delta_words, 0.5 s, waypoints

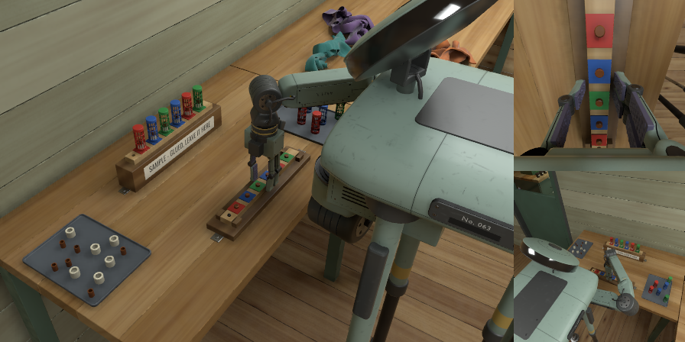R 26 835 995, 0 100 0, 84 0 -54, 43. Base. Camera 882, 1 63 77, 100 -1 0

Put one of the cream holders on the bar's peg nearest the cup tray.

R left 48 up 38 near 27 ccw 8 close 14 B500500500
